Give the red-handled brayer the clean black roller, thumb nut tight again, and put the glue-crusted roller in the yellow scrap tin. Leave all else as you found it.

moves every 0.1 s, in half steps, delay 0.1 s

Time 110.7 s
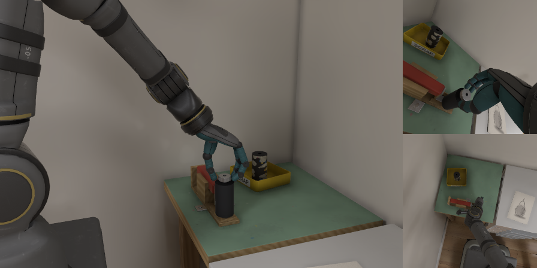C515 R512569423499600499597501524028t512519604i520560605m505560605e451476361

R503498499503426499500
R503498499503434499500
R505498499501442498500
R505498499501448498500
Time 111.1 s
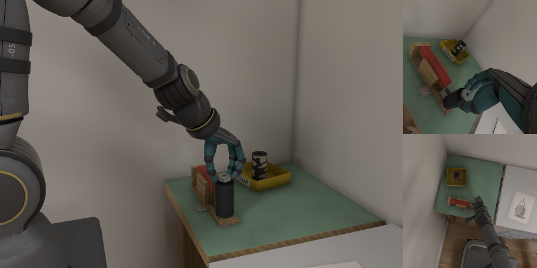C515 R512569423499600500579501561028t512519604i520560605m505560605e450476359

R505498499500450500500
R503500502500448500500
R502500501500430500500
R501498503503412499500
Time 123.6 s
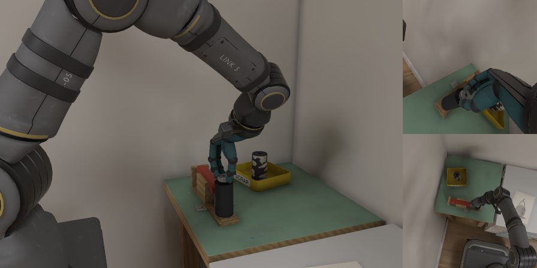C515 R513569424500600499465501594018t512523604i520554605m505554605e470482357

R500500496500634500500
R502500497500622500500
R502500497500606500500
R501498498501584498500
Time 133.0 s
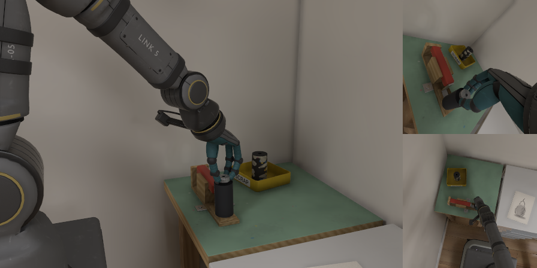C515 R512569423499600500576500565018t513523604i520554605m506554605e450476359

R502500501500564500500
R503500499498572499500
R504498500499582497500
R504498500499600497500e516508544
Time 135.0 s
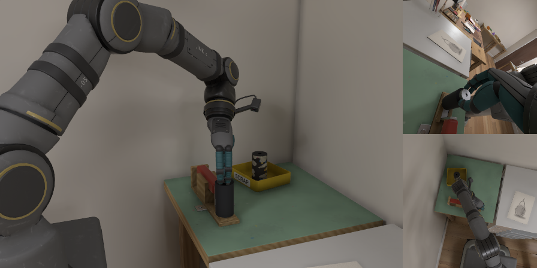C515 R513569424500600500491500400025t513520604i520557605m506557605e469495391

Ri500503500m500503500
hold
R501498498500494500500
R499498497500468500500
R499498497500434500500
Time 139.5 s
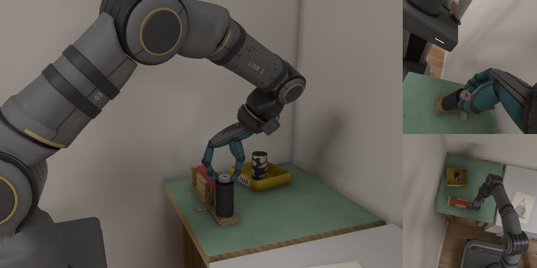C515 R513569423499600500404499527026t513520604i520559605m506559605e486495368

Rt500504500i500495500m500495500
Ri500495500m500494500
Rt500499500i500494500m500499500
Rt500504499i500498499m500498499
Rt500510498i500497499m500496498
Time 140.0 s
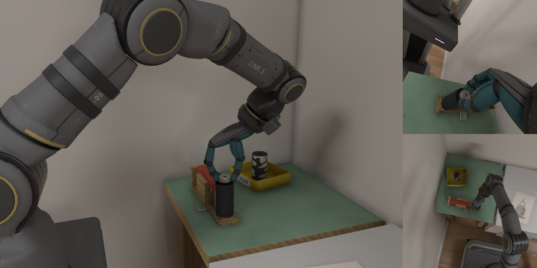C515 R513569423499600500404499527021t513521605i520554606m506555606e486496369

Rt501513497i499497498m500495498
Rt501510498m500496498
R500500500500524500500i499495499m499495498
R498500499500556500500t500510498
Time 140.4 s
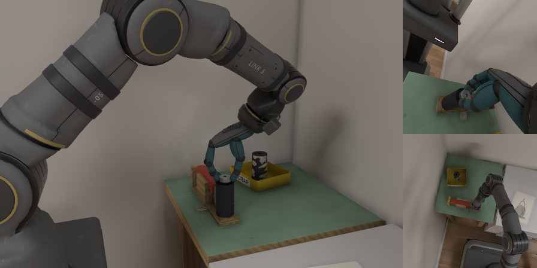C515 R513569424500600500404500529019t513523604i520554605m506554605e486495368

R498500499500592500500
R499500497500618500500
R501500498500634500500
R501500498500640500500
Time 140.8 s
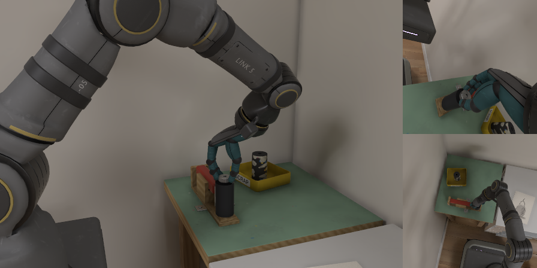C515 R513569424500600500435500576019t512522605i520553605m505554605e478487362

R501500498500642500500t502512497m500494498
R501500498500642500500t503514496i499495498
R502500497500636500500t503515496m500493498
R502500497500626500500t503514496
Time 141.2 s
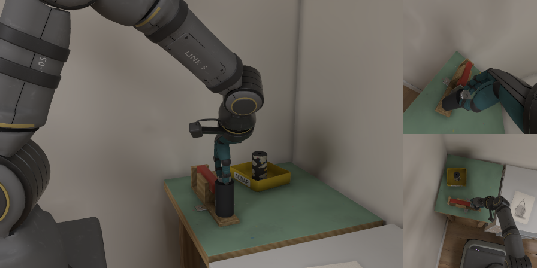C515 R513569424500600500498500600018t512523604i520553605m505554605e466480359

R502500497498614499500
R501500498498590499500i499493498m500492497
R503500499501570498500
R502500501501554498500
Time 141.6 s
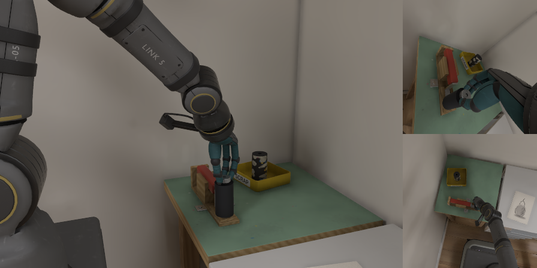C515 R513569423499600499559501581018t513524604i520554605m506555605e452476359

R502500501501548498500
R500500500500546500500
R500500500500548500500
R501500498500558500500
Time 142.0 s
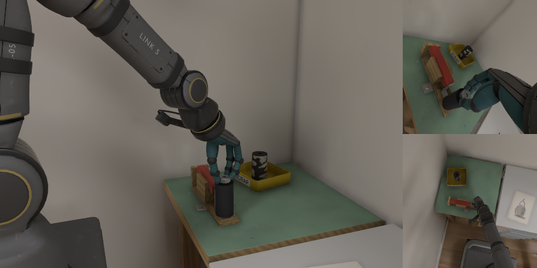C515 R512569423499600499577501563018t513524604i520554605m506554605e450476360

R503500499500568500500
R504498500501576498500
R505498499501588498500
R504498500499608497500
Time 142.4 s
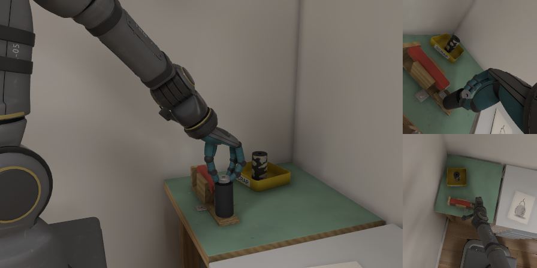C515 R512569423499600500594501535018t513523604i520554605m506554605e450476361

R504500500498626499500e528520570
R503500499498638499500
R503500499498642499500
R501500498498644499500
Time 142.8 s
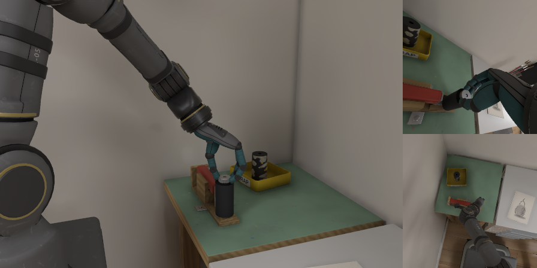C515 R513569424499600500595501469018t513523604i520554605m506554605e454479370

R499500497500644500500
R498500499500644500500
R498500499500638500500
R500500500499628502500
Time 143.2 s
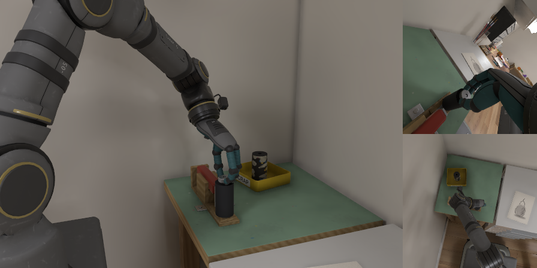C515 R513569423501600501536500407018t513523604i520553605m506554605e463489387

R501500498499602502500t501507498i500497499m500496498
R501500498499566502500t500501500i500499500m500499500
Rt500499500i500501500m500501500
Rt500499500i500502500m500502500
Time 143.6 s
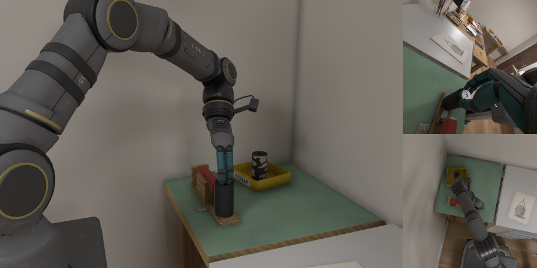C515 R513569423500600500492500400020t513522605i520554605m506555606e468495392

Rt500498500i500502500m500502500
Rt500498500i500503500m500503500
Rt501497500i500503500m500503500
Rt500498500i500503500m500503500
hold
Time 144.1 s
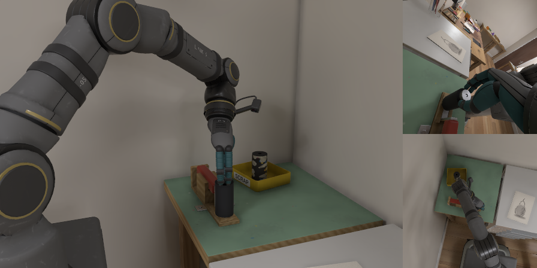C515 R513570423500600500491500400028t513519604i520559605m506560606e468496392

Ri500502500
R501498498500484500500
R501498498500454500500
R498498499502418501500
R499498497502388501500
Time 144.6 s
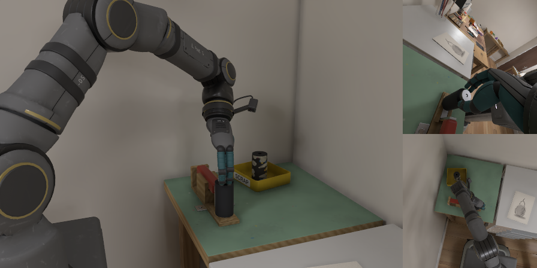C515 R513570424500600500503500400029t513519604i520560605m506560606e467495391

R499498497500370500500
R501498498500362500500
R501498498501358498500
R500498500500358500500
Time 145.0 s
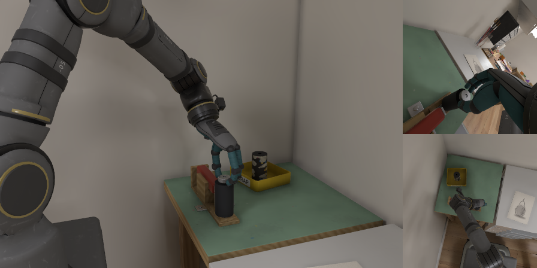C515 R513570424500600500574500432029t513519604i520560605m506560606e458484380

R498498499500358500500
R498500499500358500500
R498500499500366500500
R499500497503386499500
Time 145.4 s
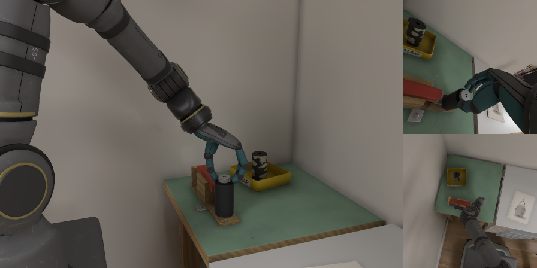C515 R513570424500600499600501504029t513519604i520560605m506560606e451477367

R499498497502404501500
R501498498502418501500
R503498499502428501500
R504498500503438499500
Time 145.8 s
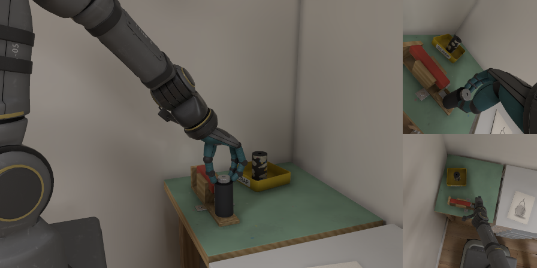C515 R512570423499600499586501551029t513519604i520560605m506561606e449476361

R505498499501446498500
R505498499501452498500
R504500498501454498500
R503500499500452500500
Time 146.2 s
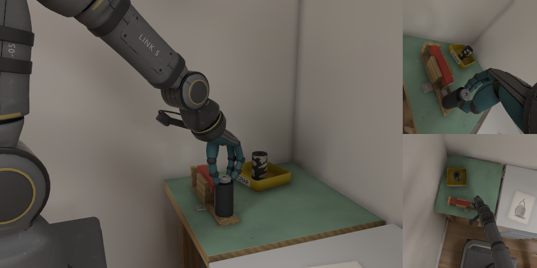C515 R513570423500600499568501573029t513519604i520560605m506561606e451476360

R502500501500440500500
R501498503502418501500
R501496503503398499500
R501496503504380500500
